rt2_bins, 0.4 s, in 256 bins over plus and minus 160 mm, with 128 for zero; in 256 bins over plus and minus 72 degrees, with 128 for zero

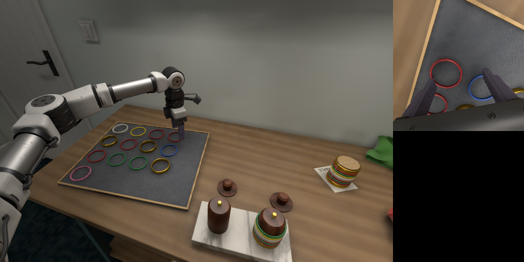R 852 -36 62, 0 0 -100, -73 -68 1, 79. Base. Camera 285 -335 538, 75 29 -60, 34 -94 -2

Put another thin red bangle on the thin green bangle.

0 138 141 124 128 128 127 71 128 128 128
